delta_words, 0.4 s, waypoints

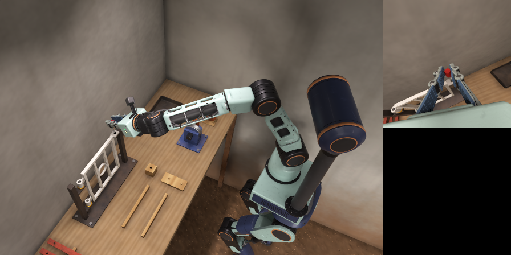R -267 1054 854, -65 57 50, 61 0 80, 18. Camera 1387, 3 79 62, 100 -3 0

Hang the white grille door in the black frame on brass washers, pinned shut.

R left 1 down 23 near 1 close 10
